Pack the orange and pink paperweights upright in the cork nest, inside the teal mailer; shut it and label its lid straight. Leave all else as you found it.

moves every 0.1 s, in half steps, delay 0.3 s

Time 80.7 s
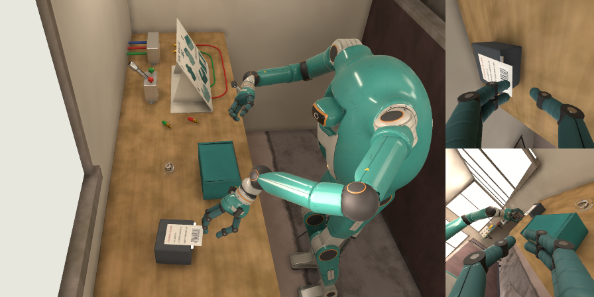C542 R519732565476507403426564523013t500485646i512515646m488514646e599738657 L496754442441577478580560497032t500525646i512476647m488476647e585682411

L481504506
L460508510500498500500
L448510513
L446508512500498500500
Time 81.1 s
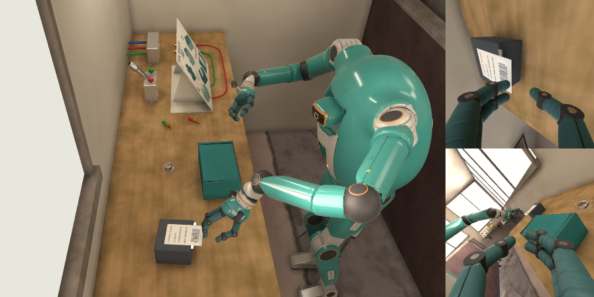C542 R519732565476507403426564523013t500485646i512515646m488514646e599738657 L496755440439576477579562496032t500525646i512476647m488476647e585682410

L455502506
L469500502
L484500501
hold
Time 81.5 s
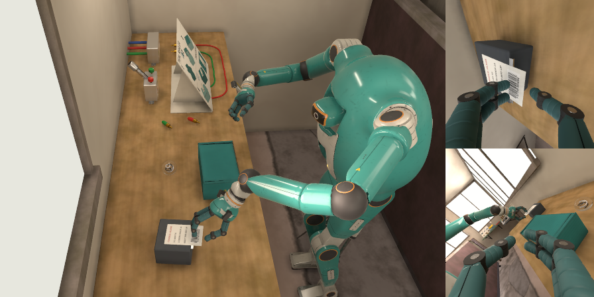C542 R519732565476507403427564523013t500485646i512515646m488514646e599738657 L486756442440576476579561497032t500525646i512476647m488476647e578685415

hold
hold
L503500500t500495500i500505500m500505500
L506498499
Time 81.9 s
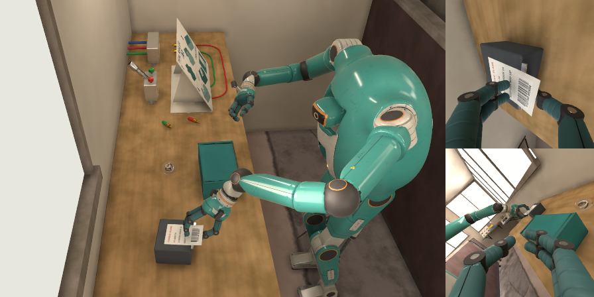C542 R519732565476507403426564523013t500485646i512515646m488514646e599738657 L482756443440576476579562498032t500525646i512476647m488476647e575686417

L506498499t500495500i500505500m500505500
L506496499t500495500i500505500m500505500
L508496499t500495500i500505500m500505500
L508496499t500495500i500505500m500505500
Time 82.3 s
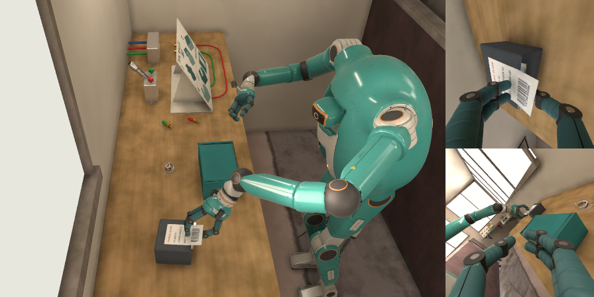C542 R519732565476507403426564523013t500485646i512515646m488514646e599738657 L483756443440576476579562498025t500522646i512479647m488479647e576686417

L507496500t500495500i500505500m500505500
L506496499t500495500i500505500m500505500
L504496501t500495500i500505500m500505500
L504496501t500495500i500506500m500505500
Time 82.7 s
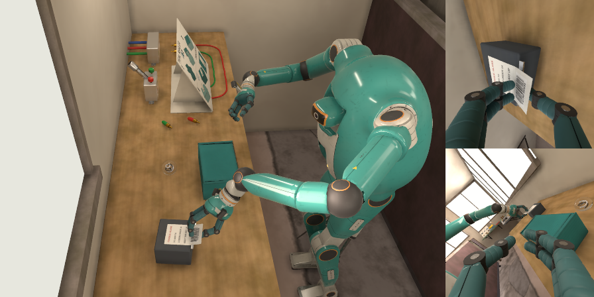C542 R519732565476507403426564523013t500485646i512515646m488514646e599738657 L484755443440576476579562498014t500516645i512485647m488484647e577685416

L504498501t500495500i500506500m500505500
L504498498t500495500i500501500m500505500
Lt500498499i500504498m500501499
Lt500494497i500508496m500504498
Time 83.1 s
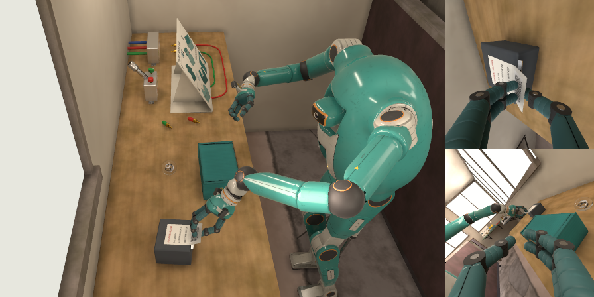C542 R519732565476507403426564523013t500485646i512515646m488514646e599738657 L485754443440576476579562498003t500510646i512490647m488490647e578685416

Lt500491495i500511495m500507496
Lt500490495
Rt500499500 L502498501t500490495i500512495m500508497
R495500496506502495500 L499484502m500507497
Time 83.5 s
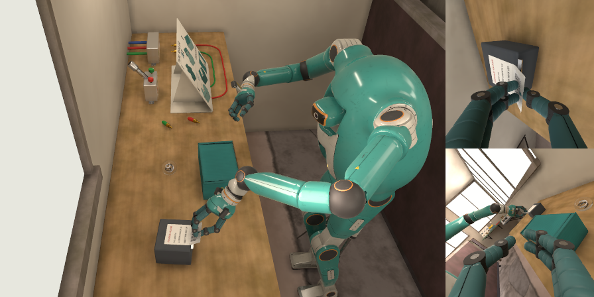C542 R519732565476507403427564523013t500485646i512515646m488514646e599738657 L486754443440576476579562498000t500508646i512490647m488493646e578684415

R488502493510506490500 L494466501
R480500490516508485500 L487450500i500511496e496470502
R477504488520510480500 L482446501i500508497m500507497e494468505
R474502485523512480500 L479438502
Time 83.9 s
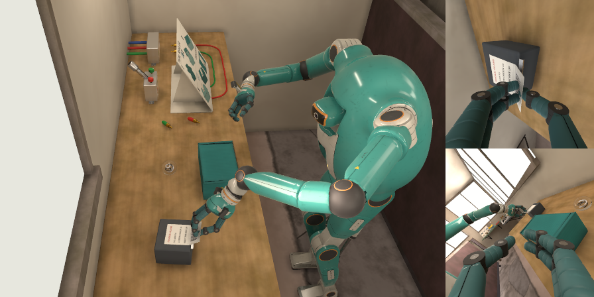C542 R519733565476509403428565524013t500484646i512515646m488514646e598737657 L485753443440576476579562498000t500507645i512491647m488493646e578684415

R474502485523510480500 L482432504
R472502487523510480500 L492428517
R472504487523512480500 L503428532500498500500
R474502485523512480500 L510442563500496503500
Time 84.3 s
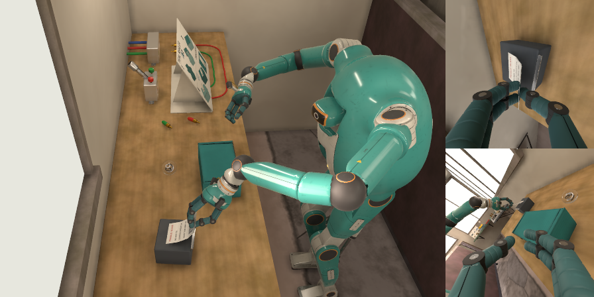C542 R514733562471525408439569538014t500484646i512515646m488514646e589725663 L482741443440576476579562498000t500506645i512493647m488493646e577678416

R474502485522512477500 L517462588499494504500
R471502486522512477500 L517472600499494504500
R471502486523510480500 L517478600499494504500
R472502484523510480500 L518486602499494504500
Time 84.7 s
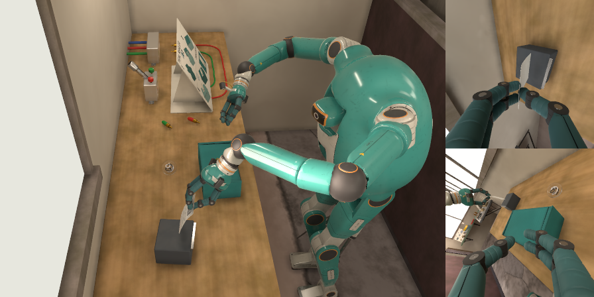C542 R508734559469544416453570554014t500484646i512515646m488514646e577712663 L482727450439576475578562499000t500506645i512493647m488493646e575672418

R473502482524512478500 L520490603499494504500
R472502484524512478500 L519494604499494504500
R472504484523510480500 L519498604500496503500
R472504484523510480500 L518502602500496503500
